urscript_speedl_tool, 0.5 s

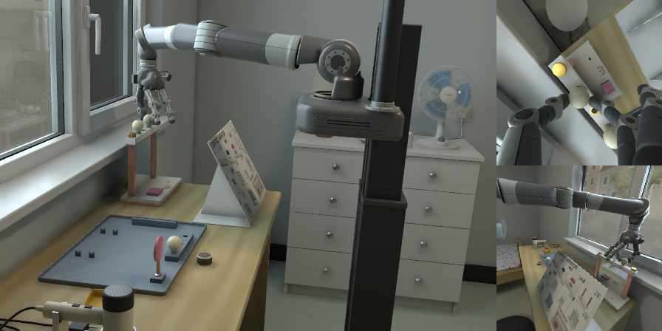R -347 376 2134, 0 100 1, 68 1 -73, 32, tips 0 -29 175, 30 108 170, 0 27 178, -30 108 170. Base. Camera 653, 1 25 97, 100 -5 0

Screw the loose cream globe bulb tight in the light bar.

speedl(in_tool([0.001, 0.000, 0.000, 0.00, 0.01, 0.42]), a=5)
rq_move(226)
set_thumb([0.000, 0.000, 0.000])
set_index([0.000, 0.000, 0.000])
set_middle([0.000, 0.000, 0.000])
set_ring([0.000, 0.000, 0.000])
set_base([0.000, 0.000, 0.000])
